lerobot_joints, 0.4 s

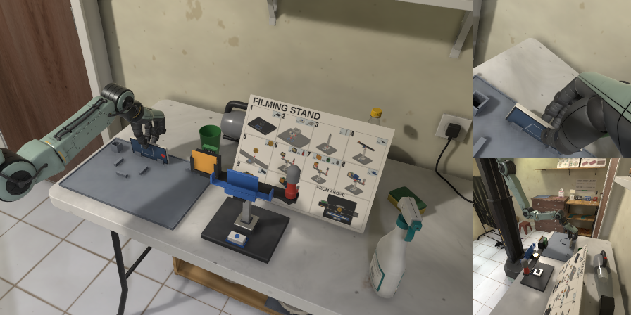R joints 3 18 83 5 -65 -8, 705 6 77, 0 0 -100, 100 9 0, 5, tips 20 41 148, 31 65 150, 8 66 149, -13 49 80. Torso joints 673. Camera -86 -783 862, 68 39 -62, 51 -86 2
{"j1.pos": 2.7, "j2.pos": 18.3, "j3.pos": 83.5, "j4.pos": 5.0, "j5.pos": -65.2, "j6.pos": -8.3, "grip.pos": 5, "thumb_x.pos": 19.5, "thumb_y.pos": 40.8, "thumb_z.pos": 148.4, "index_x.pos": 30.8, "index_y.pos": 65.2, "index_z.pos": 150.1, "middle_x.pos": 8.0, "middle_y.pos": 65.5, "middle_z.pos": 149.2, "ring_x.pos": -13.3, "ring_y.pos": 48.7, "ring_z.pos": 79.8, "t1.pos": 673.3}

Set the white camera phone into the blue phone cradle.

{"j1.pos": 2.7, "j2.pos": 18.4, "j3.pos": 84.3, "j4.pos": 5.0, "j5.pos": -66.1, "j6.pos": -8.2, "grip.pos": 0, "thumb_x.pos": 22.5, "thumb_y.pos": 65.8, "thumb_z.pos": 139.5, "index_x.pos": 28.5, "index_y.pos": 54.5, "index_z.pos": 145.6, "middle_x.pos": 7.0, "middle_y.pos": 53.9, "middle_z.pos": 144.1, "ring_x.pos": -13.3, "ring_y.pos": 48.7, "ring_z.pos": 73.8, "t1.pos": 673.3}
